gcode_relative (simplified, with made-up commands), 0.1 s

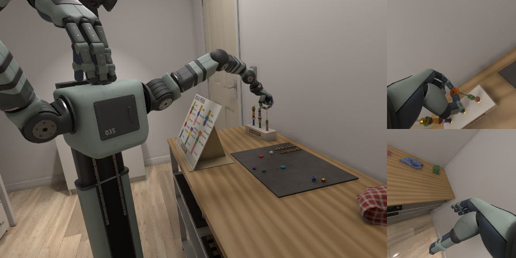R 517 -221 467, 0 0 -100, 100 0 0, 81, tips 13 -10 103, 18 89 104, 3 90 105, -11 90 102. L 197 808 166, 5 -6 -100, -32 -95 4, 8, tips 15 -24 91, 15 -52 92, 6 -37 54, -9 -36 48. Base. Camera 886 -377 482, -70 65 -28, 70 71 -9

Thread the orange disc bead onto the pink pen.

T2 G91 G1 X1.1 Y-0.5 Z-1.2 A0.0 B0.0 C0.0 S3.8
